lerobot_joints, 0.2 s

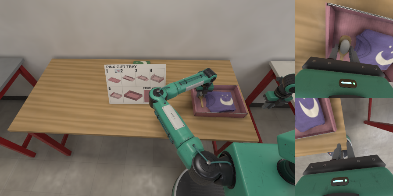R joints 99 51 -85 125 101 -97 76, 450 -200 986, 0 0 -100, -1 -100 0, 19. L joints 86 31 -90 92 86 -88 62, 623 122 854, -1 0 -100, 1 -100 0, 35. Torso joints 548. Base. Camera -64 441 1777, 58 6 -81, 5 -100 -4
{"right_j1.pos": 98.8, "right_j2.pos": 51.3, "right_j3.pos": -84.8, "right_j4.pos": 125.5, "right_j5.pos": 101.4, "right_j6.pos": -96.5, "right_j7.pos": 75.5, "right_grip.pos": 17, "left_j1.pos": 85.9, "left_j2.pos": 30.6, "left_j3.pos": -90.4, "left_j4.pos": 91.7, "left_j5.pos": 86.4, "left_j6.pos": -87.7, "left_j7.pos": 61.6, "left_grip.pos": 32, "t1.pos": 547.7, "forward.pos": 0.0, "left.pos": 0.0, "turn_left.pos": 0.0}

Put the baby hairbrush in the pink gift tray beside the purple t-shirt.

{"right_j1.pos": 98.8, "right_j2.pos": 51.3, "right_j3.pos": -84.8, "right_j4.pos": 125.5, "right_j5.pos": 101.4, "right_j6.pos": -96.5, "right_j7.pos": 75.5, "right_grip.pos": 17, "left_j1.pos": 84.2, "left_j2.pos": 30.5, "left_j3.pos": -91.0, "left_j4.pos": 91.4, "left_j5.pos": 84.9, "left_j6.pos": -86.3, "left_j7.pos": 61.5, "left_grip.pos": 26, "t1.pos": 547.8, "forward.pos": 0.0, "left.pos": -0.2, "turn_left.pos": 0.0}
